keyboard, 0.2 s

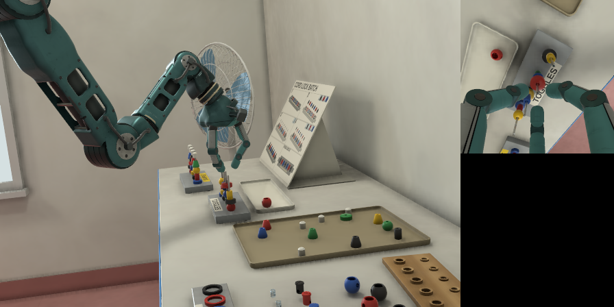R -35 260 1285, 2 100 0, -100 2 -7, 27, tips 0 -21 152, 19 11 152, -19 11 152. Base. Camera 1163, -2 18 98, 100 9 0

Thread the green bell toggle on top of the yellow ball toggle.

> d13 r4 s17 e2 z3
